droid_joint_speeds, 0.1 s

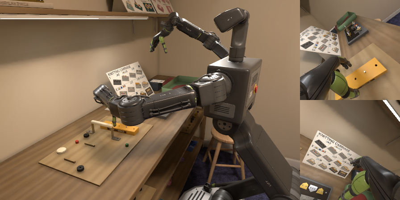R joints 114 35 -78 81 -101 93 -135, 562 -177 385, 0 0 -100, 100 0 0, 96, tips 15 -12 123, 21 106 124, 4 106 125, -13 107 122, -28 104 102. L joints 76 55 -80 79 114 -66 -60, 522 265 66, 0 0 -100, -24 97 0, 72, tips 15 -3 124, 24 -90 126, 6 -90 126, -10 -41 66, -21 -39 59. Torso joints 365. Base. Camera -205 950 574, 56 -74 -37, -80 -59 -1

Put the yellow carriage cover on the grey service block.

[0.00, 0.00, 0.00, 0.00, 0.00, 0.00, 0.00, 0.00, 0.000, 0.000, 0.000, 0.000, 0.000, 0.000, 0.000, 0.000, 0.000, 0.000, 0.000, 0.000, 0.000, 0.000, 0.000, -0.13, -0.01, 0.02, -0.02, -0.01, 0.08, -0.14, 0.25, 0.000, 0.000, 0.000, 0.000, 0.000, 0.000, 0.000, 0.000, 0.000, 0.000, 0.000, 0.000, 0.000, 0.000, 0.000, 0.000, 0.000, 0.000, 0.00]
